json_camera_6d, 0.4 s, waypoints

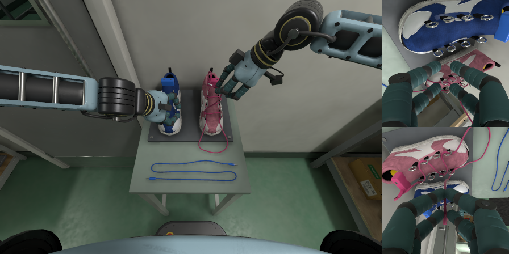R 97 -109 473, -42 33 85, -21 87 -44, 0, tips 19 -6 130, 19 6 130, -19 9 131, -19 -9 131. L -60 -53 520, 38 1 92, 12 -99 -4, 11, tips 19 14 131, 19 -13 131, -19 -14 131, -19 14 131. Base. Head 0 55. Camera 1370, 0 -56 -83
{"right": {"position": [0.097, -0.109, 0.473], "rotation": [0.882, 0.362, 0.301, -0.208, 0.873, -0.441], "gripper": 0.000, "thumb": [0.019, -0.006, 0.130], "index": [0.019, 0.006, 0.130], "middle": [-0.019, 0.009, 0.131], "ring": [-0.019, -0.009, 0.131]}, "left": {"position": [-0.060, -0.053, 0.520], "rotation": [-0.916, -0.126, 0.381, 0.122, -0.992, -0.036], "gripper": 0.011, "thumb": [0.019, 0.014, 0.131], "index": [0.019, -0.013, 0.131], "middle": [-0.019, -0.014, 0.131], "ring": [-0.019, 0.014, 0.131]}, "base": [0.000, 0.000, 0.000], "head": [0.001, 0.959]}

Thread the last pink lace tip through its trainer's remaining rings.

{"right": {"position": [0.176, -0.082, 0.527], "rotation": [0.916, 0.360, 0.178, -0.262, 0.871, -0.416], "gripper": 0.000, "thumb": [0.019, -0.001, 0.128], "index": [0.019, -0.002, 0.126], "middle": [-0.019, -0.002, 0.126], "ring": [-0.019, 0.002, 0.127]}, "left": {"position": [0.020, -0.071, 0.527], "rotation": [-0.855, -0.033, 0.517, 0.067, -0.997, 0.047], "gripper": 0.012, "thumb": [0.019, 0.014, 0.131], "index": [0.019, -0.013, 0.130], "middle": [-0.019, -0.014, 0.131], "ring": [-0.019, 0.015, 0.131]}, "base": [0.000, 0.000, -0.001], "head": [0.001, 0.959]}
